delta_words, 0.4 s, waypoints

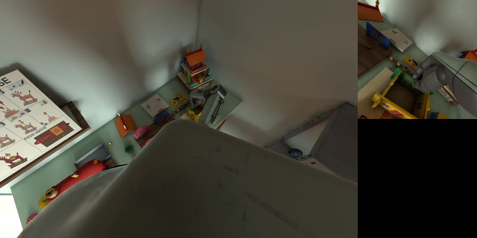R 113 808 576, -2 100 5, -72 -5 69, 0, tips 19 47 149, 30 66 150, 8 65 150, -13 52 67. Base. Head -66 61. Camera 909, 0 87 49, 100 0 0

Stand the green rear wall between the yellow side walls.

R down 8 open 1t499514495i499493497m500493497r500500500
